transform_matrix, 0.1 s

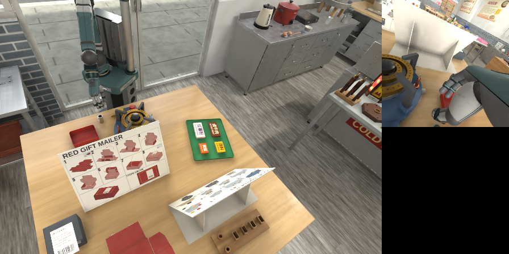R 379 307 163, -5 26 -97, 92 39 6, 33, tips 15 24 124, 23 71 125, 6 72 125. Base. Camera 980 984 1007, -63 -17 -76, -41 90 13
matrix: -0.387 0.921 -0.050 0.379 0.886 0.386 0.257 0.307 0.256 0.055 -0.965 0.163; gripper: 0.033; thumb: 0.015 0.024 0.124; index: 0.023 0.071 0.125; middle: 0.006 0.072 0.125
base: 0.000 0.000 0.000

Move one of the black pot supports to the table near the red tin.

matrix: -0.297 0.953 -0.063 0.373 0.883 0.299 0.363 0.321 0.364 0.052 -0.930 0.168; thumb: 0.015 0.022 0.124; middle: 0.006 0.071 0.125
